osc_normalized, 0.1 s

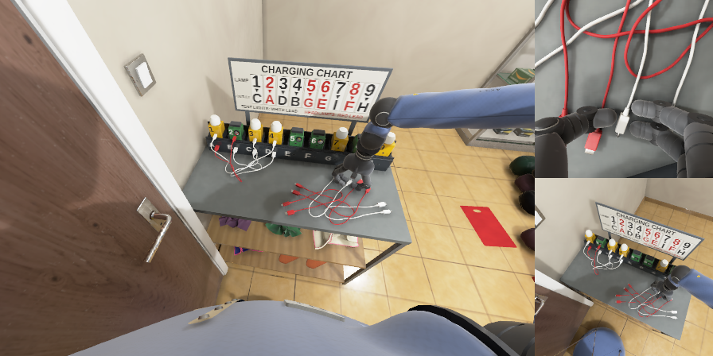R 661 -338 2, 0 1 -100, 54 84 0, 18, tips 0 -21 158, 15 19 160, -15 19 160. Base. Camera 132 -4 710, 62 2 -79, 3 -100 0

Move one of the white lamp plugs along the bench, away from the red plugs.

[0.000, 0.000, 0.000, 0.000, 0.000, 0.000, 0.77, 0.000, 0.000, 0.000, 0.000, 0.000, 0.000, 0.000, 0.000, 0.000, 0.000, 0.000, 0.000]
